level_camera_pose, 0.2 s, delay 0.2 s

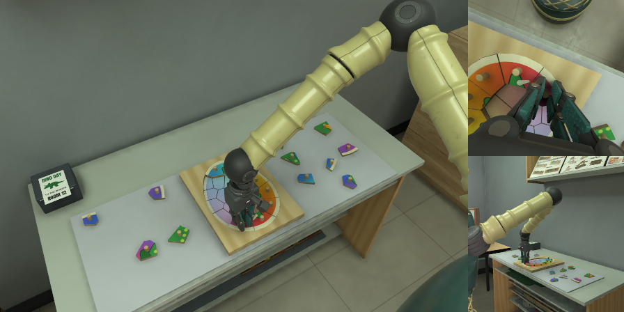R 6 896 607, 1 100 0, -83 0 -56, 15. Camera 944, -1 72 69, 100 2 0
R501724402501600500417500444015

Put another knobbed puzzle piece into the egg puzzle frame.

R502719402501600500417500445015
